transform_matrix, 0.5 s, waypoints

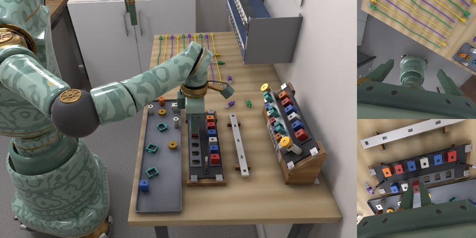R 542 -405 66, 0 0 -100, -28 -96 0, 16. L 457 48 228, 0 0 -100, 0 -100 0, 110. Camera 360 -968 625, 18 72 -67, 96 -27 -4
right matrix: 0.960 -0.279 -0.003 0.542 -0.279 -0.960 -0.003 -0.405 -0.002 0.004 -1.000 0.066; gripper: 0.016
left matrix: 1.000 0.000 -0.001 0.457 0.000 -1.000 0.000 0.048 -0.001 0.000 -1.000 0.228; gripper: 0.110

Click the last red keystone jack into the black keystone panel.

right matrix: 0.963 -0.270 -0.004 0.542 -0.270 -0.963 -0.003 -0.405 -0.003 0.004 -1.000 0.060; gripper: 0.000
left matrix: 1.000 0.001 0.000 0.457 0.001 -1.000 0.000 0.048 0.000 0.000 -1.000 0.228
